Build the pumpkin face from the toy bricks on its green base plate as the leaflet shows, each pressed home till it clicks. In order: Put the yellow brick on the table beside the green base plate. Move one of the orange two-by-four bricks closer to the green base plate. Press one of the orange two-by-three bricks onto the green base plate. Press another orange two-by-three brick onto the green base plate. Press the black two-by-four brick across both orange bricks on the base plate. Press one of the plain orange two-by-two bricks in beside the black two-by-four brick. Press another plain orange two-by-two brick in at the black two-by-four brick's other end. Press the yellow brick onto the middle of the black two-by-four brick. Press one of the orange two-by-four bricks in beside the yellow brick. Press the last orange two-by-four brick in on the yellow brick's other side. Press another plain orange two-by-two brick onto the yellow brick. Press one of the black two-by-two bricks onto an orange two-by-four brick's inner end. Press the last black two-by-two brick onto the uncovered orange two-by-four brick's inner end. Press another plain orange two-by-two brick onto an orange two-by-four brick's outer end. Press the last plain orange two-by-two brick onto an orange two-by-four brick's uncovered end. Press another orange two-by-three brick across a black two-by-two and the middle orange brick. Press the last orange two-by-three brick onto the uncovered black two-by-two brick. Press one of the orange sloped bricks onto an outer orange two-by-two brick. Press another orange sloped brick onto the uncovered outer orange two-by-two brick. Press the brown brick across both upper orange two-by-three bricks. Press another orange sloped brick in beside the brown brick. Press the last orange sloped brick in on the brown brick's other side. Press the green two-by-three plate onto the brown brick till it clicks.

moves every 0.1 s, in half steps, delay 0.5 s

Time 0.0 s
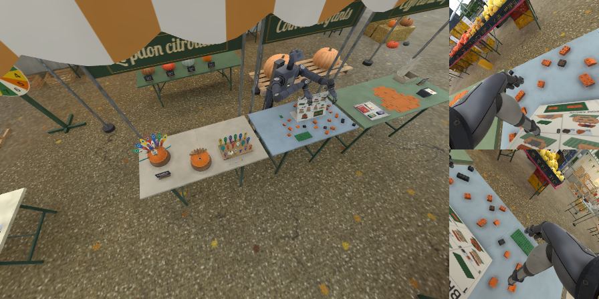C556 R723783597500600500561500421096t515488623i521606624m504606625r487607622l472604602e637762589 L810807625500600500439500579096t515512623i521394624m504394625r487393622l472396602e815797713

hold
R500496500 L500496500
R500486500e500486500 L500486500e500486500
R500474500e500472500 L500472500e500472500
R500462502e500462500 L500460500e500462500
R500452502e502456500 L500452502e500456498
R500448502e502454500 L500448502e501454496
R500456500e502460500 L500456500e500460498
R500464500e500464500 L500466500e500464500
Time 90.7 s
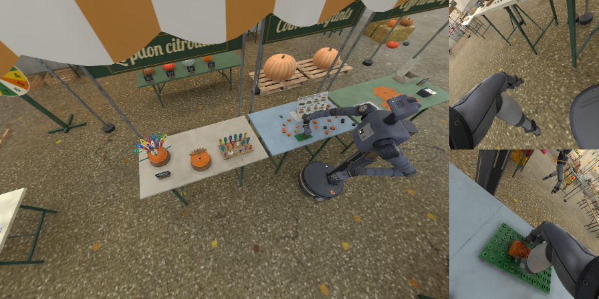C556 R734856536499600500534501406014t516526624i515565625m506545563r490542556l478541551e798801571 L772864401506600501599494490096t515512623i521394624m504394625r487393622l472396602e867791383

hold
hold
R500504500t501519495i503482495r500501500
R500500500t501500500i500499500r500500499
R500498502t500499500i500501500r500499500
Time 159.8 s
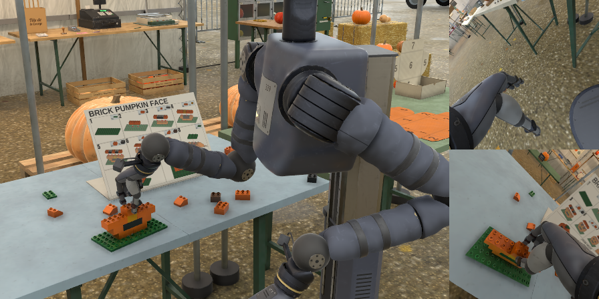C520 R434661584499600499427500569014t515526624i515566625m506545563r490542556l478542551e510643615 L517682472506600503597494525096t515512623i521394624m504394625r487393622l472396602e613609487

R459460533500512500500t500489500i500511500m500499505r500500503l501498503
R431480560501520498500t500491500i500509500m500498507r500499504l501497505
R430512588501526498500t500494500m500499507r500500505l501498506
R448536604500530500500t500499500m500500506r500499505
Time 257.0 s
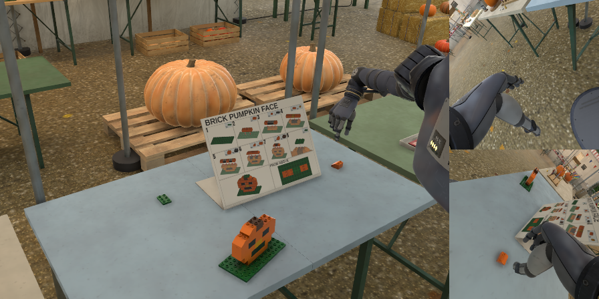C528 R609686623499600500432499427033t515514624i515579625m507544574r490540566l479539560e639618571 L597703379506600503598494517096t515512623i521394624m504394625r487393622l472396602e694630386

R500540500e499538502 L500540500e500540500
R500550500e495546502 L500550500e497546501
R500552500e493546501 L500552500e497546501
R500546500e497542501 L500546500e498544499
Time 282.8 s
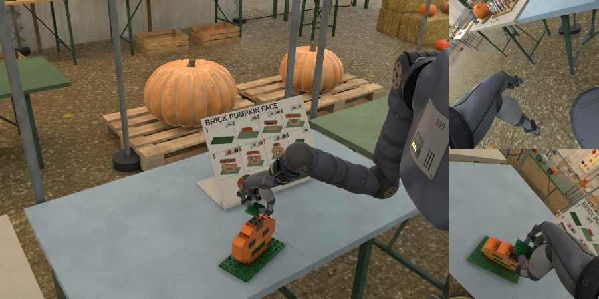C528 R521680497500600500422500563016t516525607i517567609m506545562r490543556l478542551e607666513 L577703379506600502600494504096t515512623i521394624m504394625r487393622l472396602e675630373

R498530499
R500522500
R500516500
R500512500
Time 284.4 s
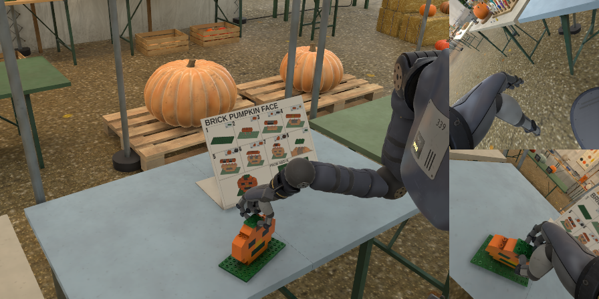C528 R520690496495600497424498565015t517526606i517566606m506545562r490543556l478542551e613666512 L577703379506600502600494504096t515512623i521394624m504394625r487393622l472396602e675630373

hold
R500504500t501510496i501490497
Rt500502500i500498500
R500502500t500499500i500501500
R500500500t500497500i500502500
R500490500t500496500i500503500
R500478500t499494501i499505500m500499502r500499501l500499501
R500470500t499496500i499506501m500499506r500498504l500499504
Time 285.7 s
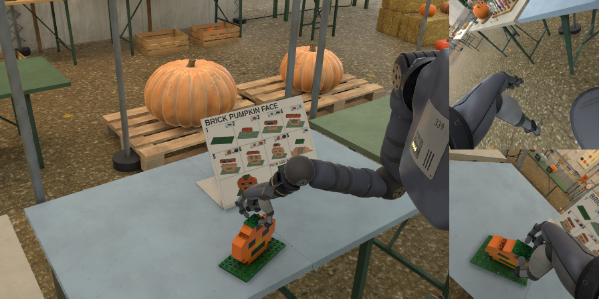C528 R520688496496600497424499565022t517521607i517570607m506545563r490542556l478541551e612666512 L577703379506600502600494504096t515512623i521394624m504394625r487393622l472396602e675630373

hold
Rr500500501l500500501
hold
Rt514508503i499508504m500500506r500500502
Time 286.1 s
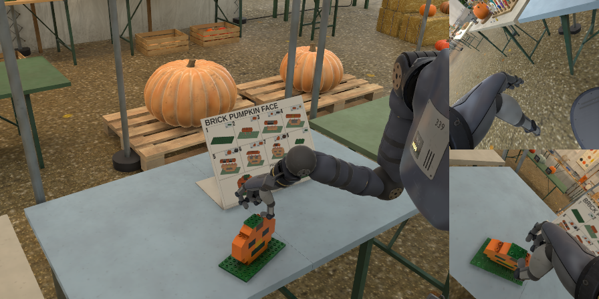C528 R520680496495600497424499565025t516519607i516575608m506543573r490540564l479539558e609666512 L577703379506600502600494504096t515512623i521394624m504394625r487393622l472396602e675630373

Rt536525502i501532507m498510531r500498515l501498505
Rt548545491i504549502m497553551r497523546l497507529
Rt536558475i509554486m498597529r493574547l487543544
Rt508559466i508533485m500596493r493603511l478576523
Rt489542474i506515489l485574495
Rt487521486m501511492r500526487l495537486
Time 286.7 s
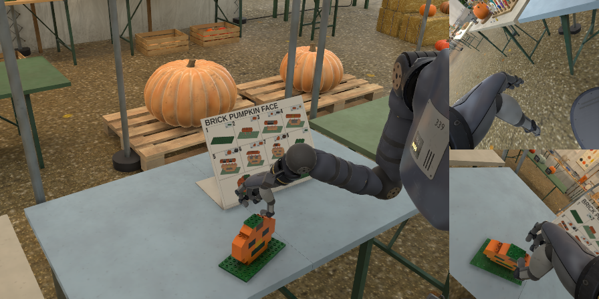C528 R520680496496600497424499565024t525523609i516580611m506543578r490540567l478539560e609666512 L577703379506600502600494504096t515512623i521394624m504394625r487393622l472396602e675630373

Rt492504500i498491509m500491507r500502498l500508494
Rt496486510i492462525m499451521r501480512l500495503
Rt490471514i491431527m500412498r504431511l507459513
Rt479460508i495426514m502414465r506408477l516428492
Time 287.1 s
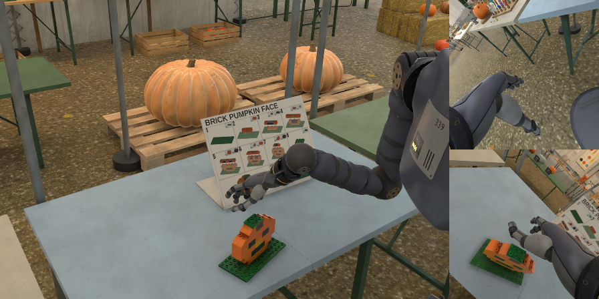C528 R520680496496600497424499565036t570591581i524639601m504643612r483626612l461596603e609666512 L577703379506600502600494504096t515512623i521394624m504394625r487393622l472396602e675630373

Rt469456498i500446500m503449450r506430453l516434466
Rt477470495i501474496r503473455l519470458
Rt487484494l506494478
Ri500496499m500499496r500500493l501499493
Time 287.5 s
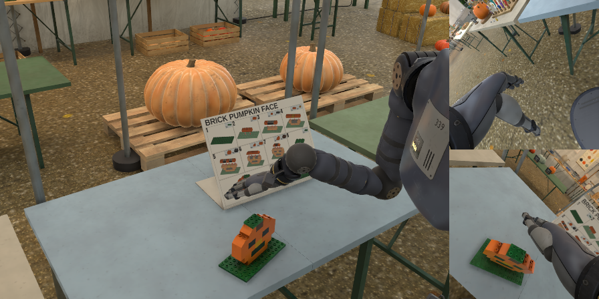C528 R520680496496600497424499565015t557599579i522627612m504631619r483633607l459616592e609666512 L577703379506600502600494504096t515512623i521394624m504394625r487393622l472396602e675630373

R502498501t498498499l500500497
R507494508503496495500t498498499
R513490514508494491500
R512500511
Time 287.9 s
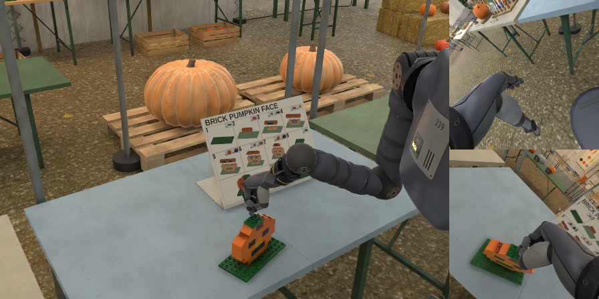C528 R520680496496600497424499565000t528550585i517552626m506544578r490540573l478539569e609666512 L577703379506600502600494504096t515512623i521394624m504394625r487393622l472396602e675630373

R504516505t499500499
R502522501
R500520500
R500524500
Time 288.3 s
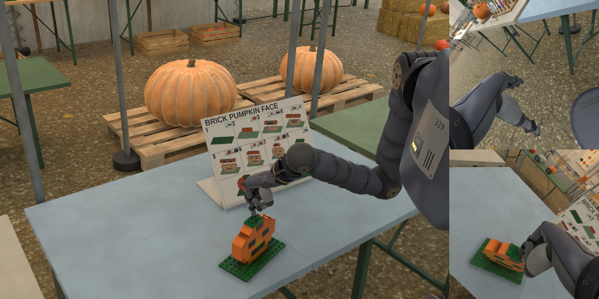C528 R521680497497600497423499564000t523545582i517549625m506543574r490540567l478538560e609666513 L577703379506600502600494504096t515512623i521394624m504394625r487393622l472396602e675630373

R496530503
R496530503
R499534502
R501534498i499505502
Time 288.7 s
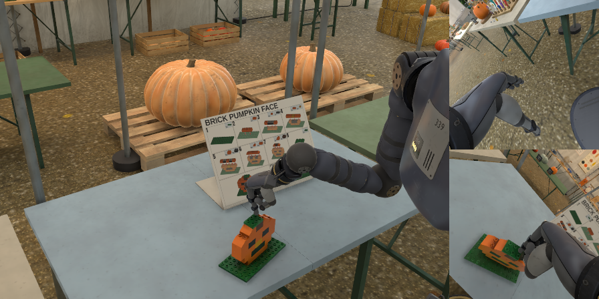C528 R523682499500600500422500563000t521544580i517548625m506543574r490540567l478539560e610666514 L577703379506600502600494504096t515512623i521394624m504394625r487393622l472396602e675630373

R502530497
R506512494
R507492492i499508503
R505476496i499508503
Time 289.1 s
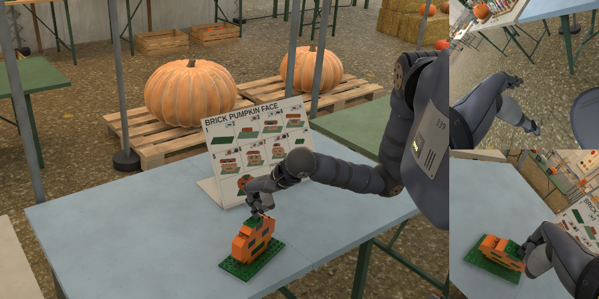C528 R522684499498600500422498563000t521544580i518543623m506543574r490540567l478539560e611665514 L578703379506600502600494504096t515512623i521394624m504394625r487393622l472396602e674630373

R503462499i499506502e478498502
R503460499i499500500
R501468498i500498499
R498482499i501497499
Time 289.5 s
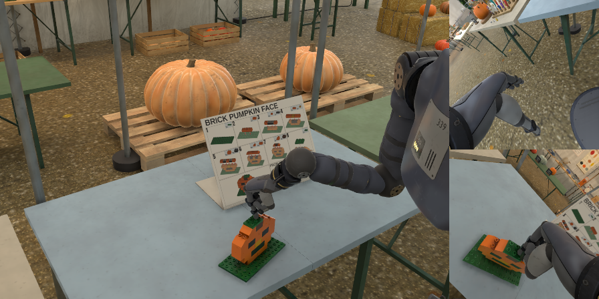C528 R522684499498600500422499563000t521544580i518544623m506543574r490540567l478539560e611665514 L578703379506600502600494504096t515512623i521394624m504394625r487393622l472396602e674630373

hold
R500500500i500499500
hold
R499498497
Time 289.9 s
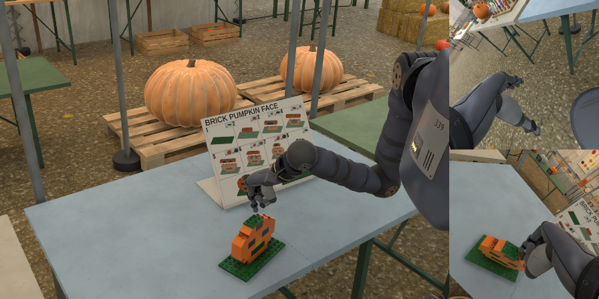C528 R523677499500600500422500563000t521544580i517551625m506543574r490540567l478539560e607666514 L577703379506600502600494504096t515512623i521394624m504394625r487393622l472396602e675630373

R493482487
R484470471500498500500
R471474442500492500500
R458488415501484498500
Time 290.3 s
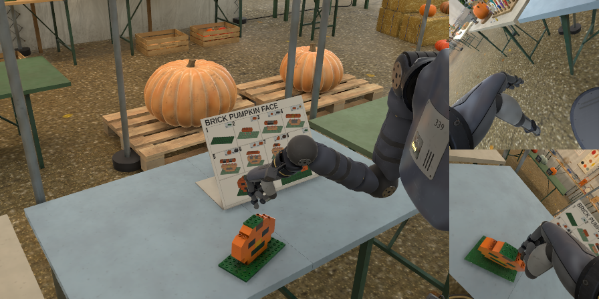C528 R523676499500600500422500563000t521544580i517548625m506543574r490540567l478539560e607666514 L577703379506600502600494504096t515512623i521394624m504394625r487393622l472396602e675630373

R448496393500478500500
R445498386500476500500e435490448
R446500387500476500500e439486450
R449500395500478500500e444482453
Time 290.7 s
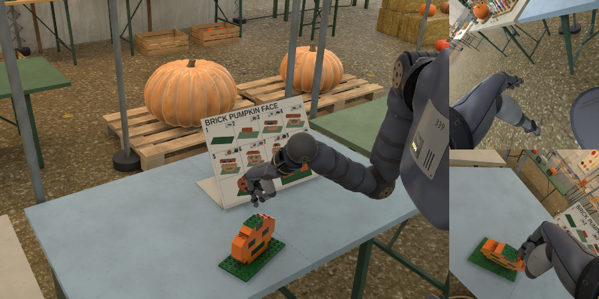C528 R521673496499600500422500562000t521544580i517548624m506543574r490540567l478539560e603666511 L577703379506600502600494504096t515512623i521394624m504394625r487393622l472396602e675630373

R455500408497482501500e443480470
R462498424497486501500e448480482
R472500443e455480491
R481500457499496502500e464482496
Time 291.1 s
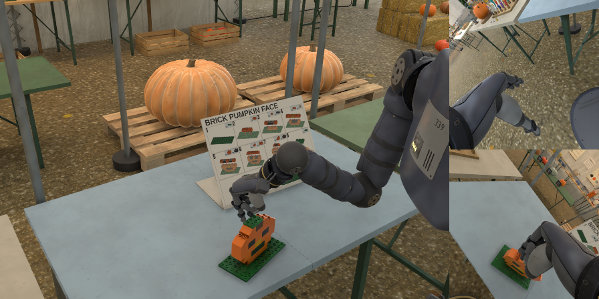C528 R511671475500600500414500551000t521544580i517548624m506543574r490540567l478539560e590665500 L577703379506600502600494504096t515512623i521394624m504394625r487393622l472396602e675630373

R489500475e477490501
hold
hold
hold
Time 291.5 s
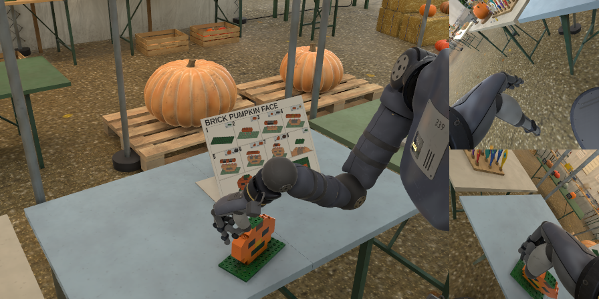C528 R502671455500600500408500539000t521544580i517548624m506543574r490540567l478539560e577661493 L577703379506600502600494504096t515512623i521394624m504394625r487393622l472396602e674630373

hold
Ri500501500
Rt500500508i499509502
Rt498492529i497528504
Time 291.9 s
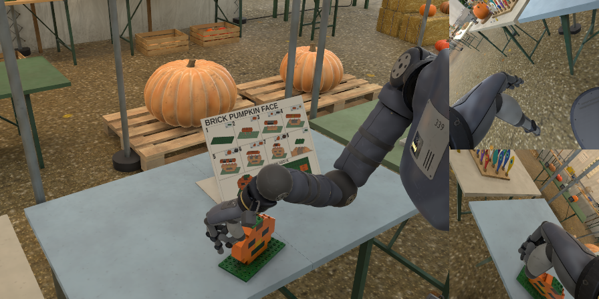C528 R499671449500600500407500537000t521544580i517548624m506543574r490540567l478539560e572658492 L577703379506600502600494504096t515512623i521394624m504394625r487393622l472396602e675630373

Rt496467543i497545503
Rt495449533i499545499
Rt496455514i500535495l501501500
Rt498473500
hold
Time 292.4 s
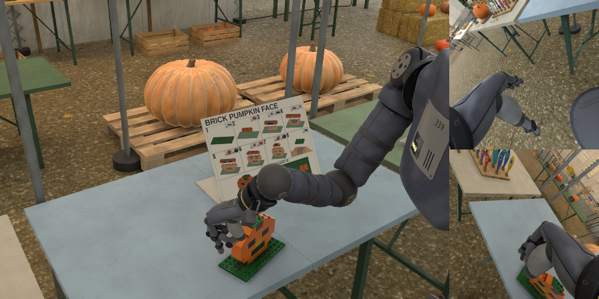C528 R499671449500600500407500537000t521544582i517548624m506543574r490540567l478539560e572658492 L577703379506600502600494504096t515512623i521394624m504394625r487393622l472396602e675630373

Rt500496499
hold
hold
hold
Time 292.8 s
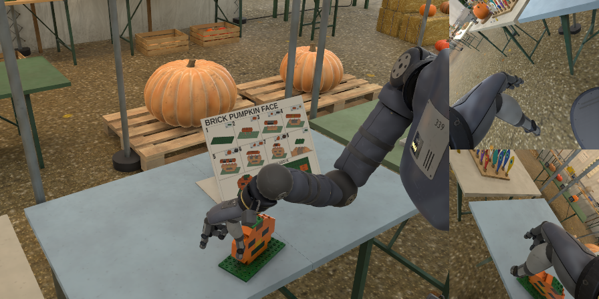C528 R499671449500600500407500537057t516498625i515597626m506543574r490540567l478539560e572658492 L577703379506600502600494504096t515512623i521394624m504394625r487393622l472396602e675630373

hold
hold
hold
hold
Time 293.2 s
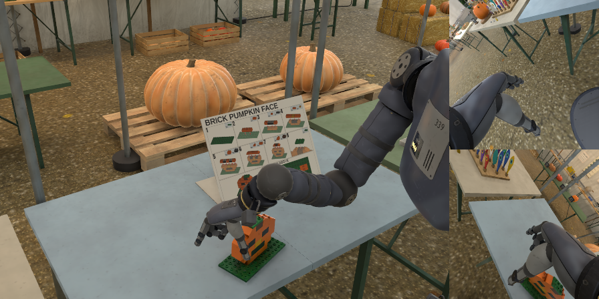C528 R499671449500600500407500537072t515488623i515606624m506543574r490540567l479539560e572658492 L577703379506600502600494504096t515512623i521394624m504394625r487393622l472396602e675630373

hold
hold
hold
hold
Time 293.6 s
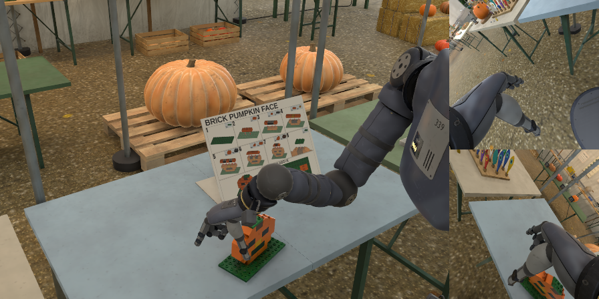C528 R499671449500600500407500537072t515488623i515606624m506543574r490540567l479539560e572658492 L577703379506600502600494504096t515512623i521394624m504394625r487393622l472396602e675630373

hold
hold
hold
hold
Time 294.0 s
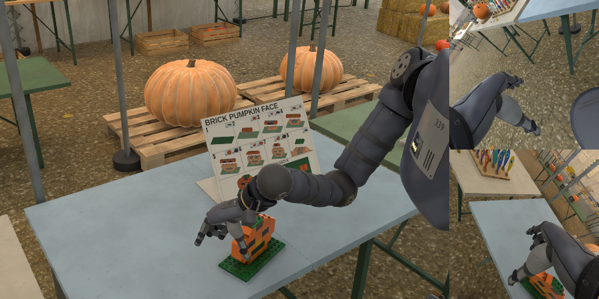C528 R499671449500600500407500537072t515488623i515606624m506543574r490540567l479539560e572658492 L577703379506600502600494504096t515512623i521394624m504394625r487393622l472396602e675630373

done
